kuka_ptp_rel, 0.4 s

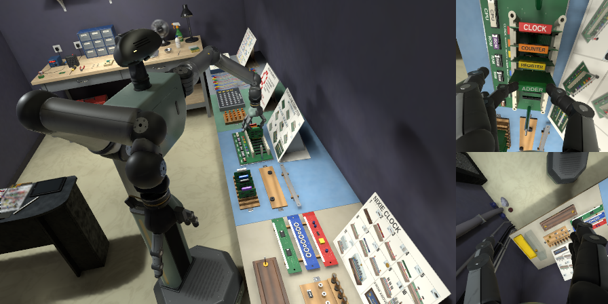R joints -7 139 2 93 -78 48 13, 430 -522 585, 0 0 -100, 0 100 0, 126, tips 0 -75 145, 23 74 147, 0 74 147, -23 74 147. L joints 78 95 -119 81 -53 8 -74, 251 676 131, -5 -4 -100, 88 47 -7, 44, tips 0 32 144, 23 -77 145, 0 -29 146, -23 -83 143. Torso joints 937. Base. Camera 789 -895 1188, -35 73 -59, 93 34 -13

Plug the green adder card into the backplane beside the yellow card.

R: PTP_REL {A1 -0.32, A2 0.09, A3 0.13, A4 -0.19, A5 0.07, A6 0.07, A7 0.04}
L: PTP_REL {A1 -0.54, A2 1.96, A3 -0.77, A4 2.70, A5 3.79, A6 -1.98, A7 0.53}
L: GRIP(28.8)
